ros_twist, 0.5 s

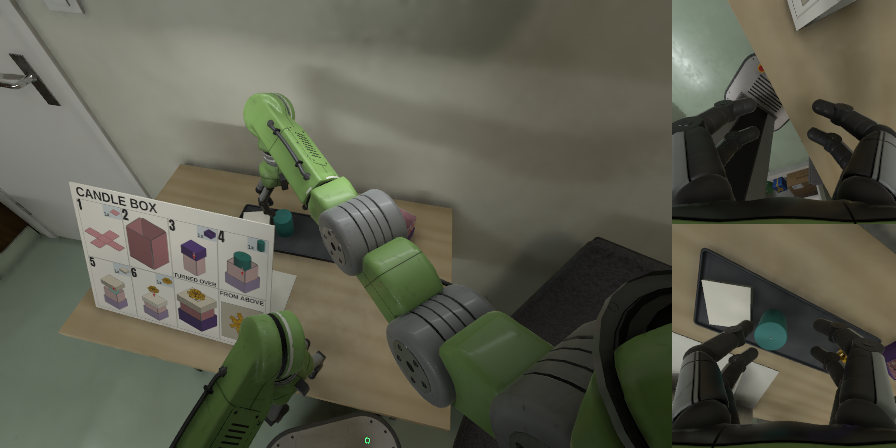R 639 -7 102, -1 -1 -100, 5 -100 1, 66, tips 18 -41 147, 18 41 147, -18 41 147, -18 -41 147. L 241 41 45, 0 0 -100, 62 -78 0, 58, tips 18 37 137, 18 -37 137, -18 -36 137, -18 36 137. Base. Camera 105 -14 720, 58 -13 -80, -21 -98 0

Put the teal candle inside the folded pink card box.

right_twist: {linear: {x: 0.010, y: 0.035, z: -0.007}, angular: {x: 0.00, y: 0.00, z: 0.02}}
right_gripper: {position: 0.066}
right_thumb: {thumb_x: 0.000, thumb_y: 0.000, thumb_z: 0.000}
right_index: {index_x: 0.000, index_y: 0.000, index_z: 0.000}
right_middle: {middle_x: 0.000, middle_y: 0.000, middle_z: 0.000}
right_ring: {ring_x: 0.000, ring_y: 0.000, ring_z: 0.000}
left_twist: {linear: {x: 0.000, y: 0.000, z: 0.000}, angular: {x: 0.00, y: 0.00, z: 0.00}}
left_gripper: {position: 0.057}
left_thumb: {thumb_x: 0.000, thumb_y: 0.000, thumb_z: 0.000}
left_index: {index_x: 0.000, index_y: 0.000, index_z: 0.000}
left_middle: {middle_x: 0.000, middle_y: 0.000, middle_z: 0.000}
left_ring: {ring_x: 0.000, ring_y: 0.000, ring_z: 0.000}
cmd_vel: {linear: {x: 0.000, y: 0.000}, angular: {z: 0.000}}
